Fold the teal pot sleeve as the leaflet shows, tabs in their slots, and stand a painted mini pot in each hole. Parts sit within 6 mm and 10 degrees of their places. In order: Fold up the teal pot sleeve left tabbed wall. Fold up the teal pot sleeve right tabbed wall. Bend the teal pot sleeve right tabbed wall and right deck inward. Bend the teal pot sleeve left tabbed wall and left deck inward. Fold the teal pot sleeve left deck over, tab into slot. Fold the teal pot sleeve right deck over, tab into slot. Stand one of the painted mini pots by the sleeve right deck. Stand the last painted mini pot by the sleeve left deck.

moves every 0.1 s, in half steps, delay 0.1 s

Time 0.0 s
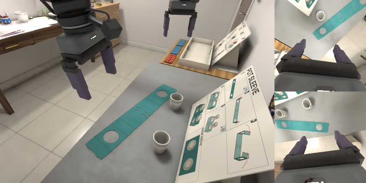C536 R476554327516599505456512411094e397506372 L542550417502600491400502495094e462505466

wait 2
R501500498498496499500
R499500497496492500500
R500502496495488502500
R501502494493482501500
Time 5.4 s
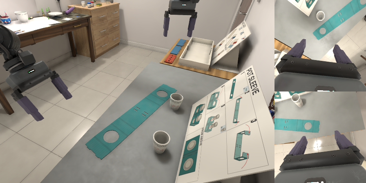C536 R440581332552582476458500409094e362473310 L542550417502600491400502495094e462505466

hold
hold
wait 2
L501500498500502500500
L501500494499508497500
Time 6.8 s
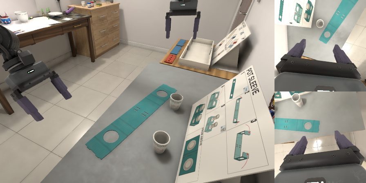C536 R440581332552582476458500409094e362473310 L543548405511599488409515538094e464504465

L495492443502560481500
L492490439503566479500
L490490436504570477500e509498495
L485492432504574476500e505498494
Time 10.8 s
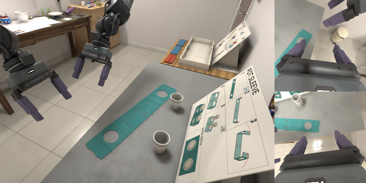C536 R440581332552582476458500409094e362473310 L455579366473571435406495534094e499491472

L494506513499512493500e502502505
L494504508499508497500e501500503
L498502504498504499500
hold
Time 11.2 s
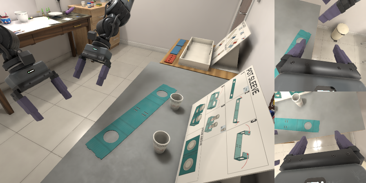C536 R440581332552582476458500409094e362473310 L454581368471571436409500541094e500491473

hold
hold
B503501498
B512504490
B525508480
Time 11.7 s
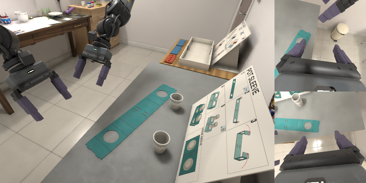C536 R440581332552582476458500409094e362473310 L454581368470571436409500542094e500491473

B539511469
B549514462
B555515457
B556516456
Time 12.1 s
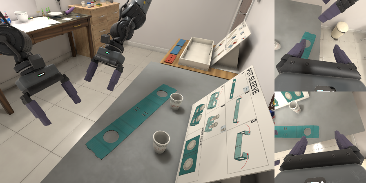C536 R450581327550582471449500414094e368473313 L467581362464571439414500551094e520491463

B553515457
B547513462
B537510470
B524507481
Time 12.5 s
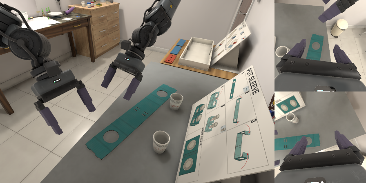C536 R460581319546582465439500421094e378473316 L482581352457571444421500561094e548491445

B510503492
hold
hold
hold
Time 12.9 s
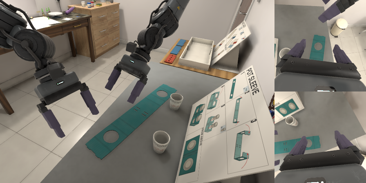C536 R462581318545582464437500423094e381473316 L484581350455571445423500563094e555491439

hold
hold
hold
R500504500 L500504500
R500514500e500514500 L500514500e500514500
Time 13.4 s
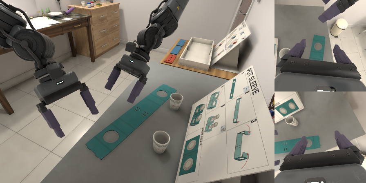C536 R462581318545582464437500422094e381473316 L484581350455571445422500563094e555491439

R500528500e498530499 L500528500e502530501
R500542500e500542500 L500542500e500542500
R500552500e503548503 L500550500e495544498
R500550500e503546503 L500548500e495542498
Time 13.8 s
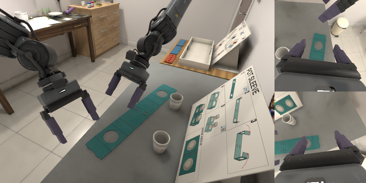C536 R462589318545582464437500422094e381479316 L484588350455571445422500563094e555497439

R499540502e500540500 L500542500e500540500
R500538500e500540500 L500542500e500542500
R498542499e500542500 L500542500e500542500
R500540500e500540500 L499540502e502540501
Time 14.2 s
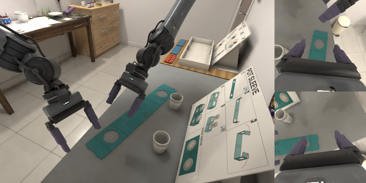C536 R462599318545582464437500423094e381488317 L484598350455571445422500563094e554506439

R500534500e499536497 L500532500e504538502
R500522500e496526494 L500520500e507532503
hold
hold
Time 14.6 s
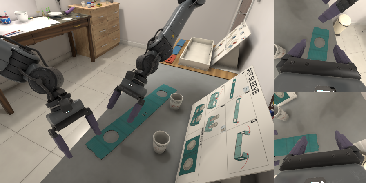C536 R462605318545582464437500422094e381496316 L484604350455571445422500563094e555515439

R501500498
L500502500
L500502500
R499510502500500500460 L497518497500500500460
R500532504500500500460 L485558489500500500460
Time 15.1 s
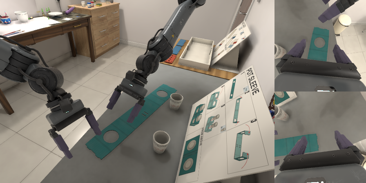C536 R462605318545582464437500423094e381496316 L484604350455571445422500563094e555515439

R500556509500500500460 L476584485500500500460
R500572509 L477576483
R500572509 L487556485
R503554508500502500460 L496536494500500500462
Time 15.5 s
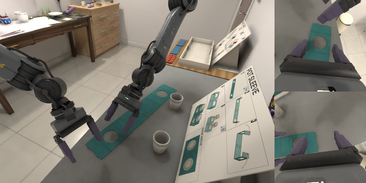C536 R462616319545582464437500422083e384503321 L480619346455570445423500563078e543520432

R504534506500502500460 L500522500
R502520505502500501460 L505518504
R499512502502500501460 L505520509
R494510495499500502500 L506522511
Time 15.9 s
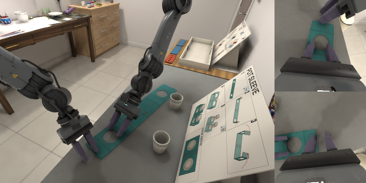C536 R464624321545582464436501423026e388509326 L480624345454569444423500563040e538521430

hold
hold
hold
R495504498
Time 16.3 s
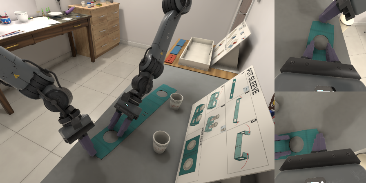C536 R464625322547581465437503423000e388509326 L480624345454568444423500563040e538521430

R504502506
R505498509
R505492509
R506484511
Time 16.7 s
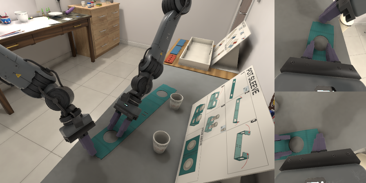C536 R465624323545582464436501423000e389510327 L480624345454568443423500563040e538521430

R503476508
R505474509
R511474514
R516476523
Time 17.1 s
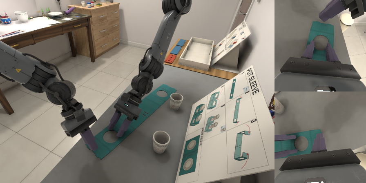C536 R466619325545582464436501423000e387508326 L480624345454568443423500563040e538521430

R521480527
R525490533
R530502536
R528514535
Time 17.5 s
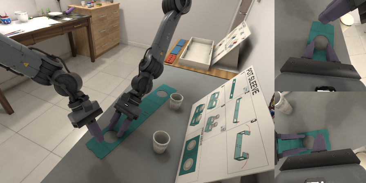C536 R471616331545582464436501423000e388509327 L480624345454568443423500563040e538521430

R524522530
R516526523
R510528516
R505524509
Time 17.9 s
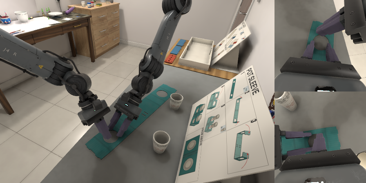C536 R476621336545582464436501423000e392515333 L480624345454568444423500563040e538521430

R502516505
R500508504
hold
hold
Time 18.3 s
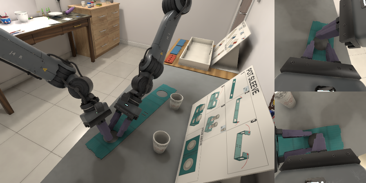C536 R477624337545582464436501423000e395517335 L480624345454568444423500563040e538521430

hold
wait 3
R498494499
R493456492
R488422488
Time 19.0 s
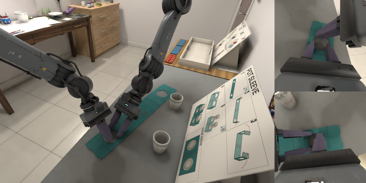C536 R476622337545582464436501423000e394517335 L480624345454568444423500563040e538521430

R488430488
R494456495
R498480499
hold
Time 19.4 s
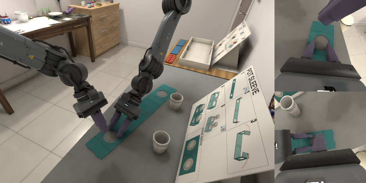C536 R474609334545582464436501423000e388510328 L480624345454568443423500563040e538521430

hold
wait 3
R500500504
hold
R498502504
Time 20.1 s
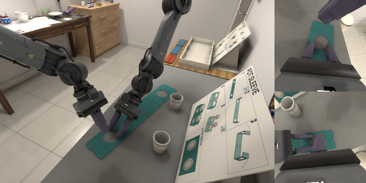C536 R474608334545582464436501423000e387510328 L480624345454568444423500563040e538521430

R498502504
hold
hold
R487510485
R472522470
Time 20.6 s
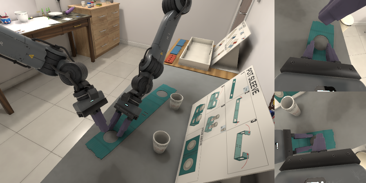C536 R474609335545582464436501423000e387510328 L480624345454568444423500563040e538521430

R462530458
R459536455
R459542455
R464544459
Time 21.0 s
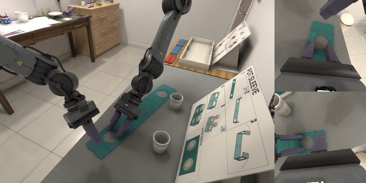C536 R467615326545582464436501423000e386507325 L480624345454568443423500563040e538521430

R481540478
R496532498
R502524505
R498514504
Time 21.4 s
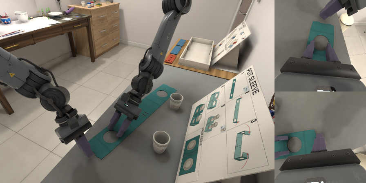C536 R463623320545582464436501423000e387508325 L480624345454568443423500563040e538521430

R498506504
hold
hold
R507504514
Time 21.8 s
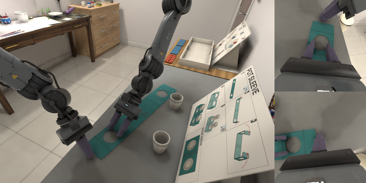C536 R463625320545582464436501423000e388509326 L480624345454568443423500563040e538521430

R516502523
R516498523
R511492514
R509482513
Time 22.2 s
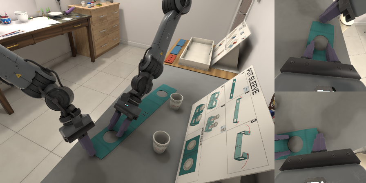C536 R464624322544582463436500423000e389510327 L479624345454568443423500563040e538521430

R512474517
R517472521
R520474524
R525476531
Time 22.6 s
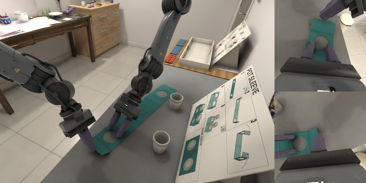C536 R465619324544582463436499423000e387508325 L479624345454568443423500563040e538521430

R531480538
R536492543
R538506546
R536516543
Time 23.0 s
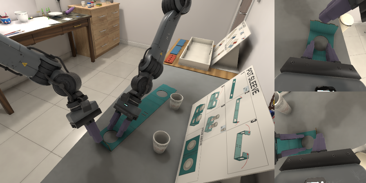C536 R470616330544582463436500423000e388509327 L479624345454568443423500563040e538521430

R526524534
R517530525
R511530518
R506524511
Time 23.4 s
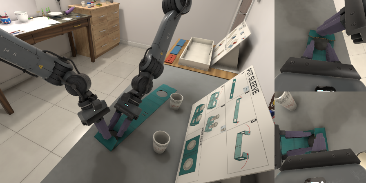C536 R476621336545582463436500423000e392515333 L480624345454568444423500563040e538521430

R501518507
R500510504
hold
hold
hold
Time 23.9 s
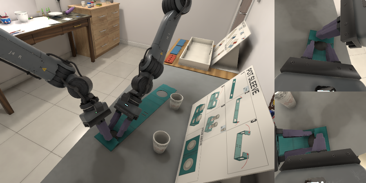C536 R476623337545582464436501423000e394517335 L480624345454568443423500563040e538521430

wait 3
R498498504
R493460497
R487422490
R488430488
R494456493
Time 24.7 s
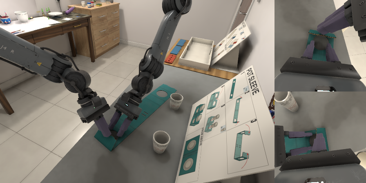C536 R475615336545582464437501423000e390513330 L480624345454568444423500563040e538521430

R498480499
R498494499
hold
hold
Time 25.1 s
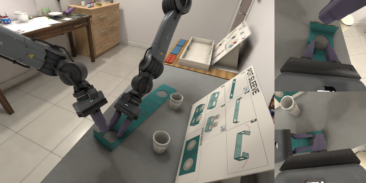C536 R474609335545582464436501423000e387510328 L480624345454568444423500563040e538521430

hold
hold
R501492503 L504496511
R504486506500498500540 L509472515506498496460
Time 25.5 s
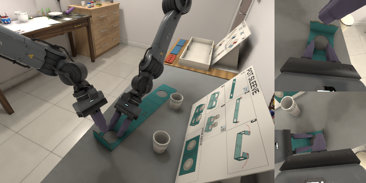C536 R474608334545582464436501423000e387510328 L480624345454568444423500563040e538521430

R517492521501484498500 L522468523503486497500
R530502536499470497500 L539484540504472500500
R542508552500466496500 L552496561506464501500
R548510564502464496500 L562498567504464500500
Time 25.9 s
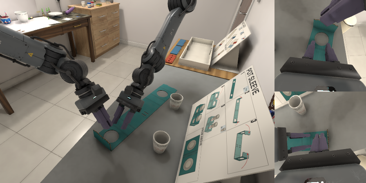C536 R477607339550581469446501416012e388509326 L485619351461571442416499555029e545520439

R553510563500464496500 L565500569502464501500
R551510563500464496500 L564500566502464501500
R550510564502464496500 L563500570504464500500
R551510563502464496500 L563500570504464500500
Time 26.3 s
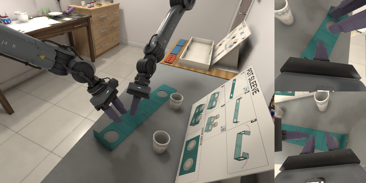C536 R488609353559579484471502404040e394513327 L498619366478573436404497529000e550520458

R552508561502464495500 L563502568504464500500
R549510562502464495500 L563502570504464500500
R549510562500464496500 L563502570502466501500
R548510564500466496500 L564502571503464499500
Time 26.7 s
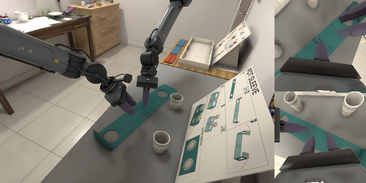C536 R500611367564577502498504400040e403517327 L512618382496576435400496502000e551517473

R548510564502464496500 L563502570504464500500
R547510561502464496500 L560502571504464500500
R550508560502464496500 L563502570504464500500
R549510562502464496500 L562502572504464500500
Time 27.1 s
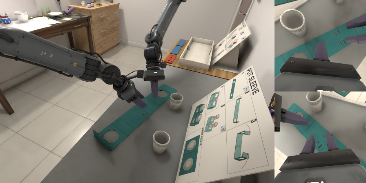C536 R510613381563575519525504403040e414521328 L526619398513578438403496475000e551513485

R549510562500464496500 L563502570504464500500
R547512561500466496500e582508504 L560502571504466500500
R546512563502466496500e593502503 L562502572504466500500
R547512561502464496500e600498508 L561506574504464500500
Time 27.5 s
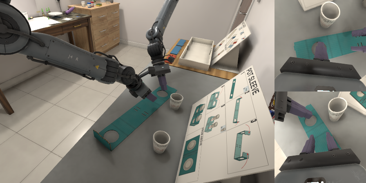C536 R521616395558573536550502414040e430524329 L540619414529580447414497450000e550509494

R546518558502464496500e598496520 L560508571504464500500
R543522555500466496500e596494530 L555512567504466500500
R531522543499474497500e579492529 L537518545503474499500
R518520523501482498500 L517524521503482499500
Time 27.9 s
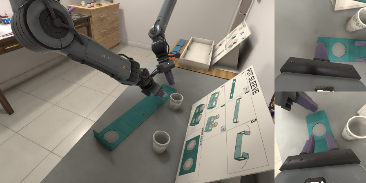C536 R531620408549571551572501430040e452523334 L553621430541581459430499428000e550505499

R504520506 L501522503
R498518499 L496516498
R496518498 L500508500500500500500
R495520496
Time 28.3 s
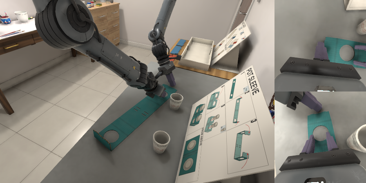C536 R533624411545570555577500436040e458523339 L555625432545582463436500423000e548508498

R492522494e510498507
Re509498504
R489520491496500505500
hold
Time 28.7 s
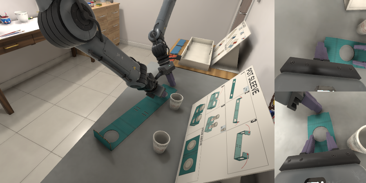C536 R534624411546569556577500436040e460522339 L555625432544582463436500423000e547507498

hold
L492502490
L486500483
L485496480
